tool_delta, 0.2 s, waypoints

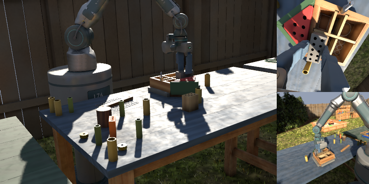R 202 333 1504, 1 100 0, -55 1 83, 40. Base. Camera 1191, -1 28 96, 100 5 0

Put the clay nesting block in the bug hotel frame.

R500500504500500500490 B500500500
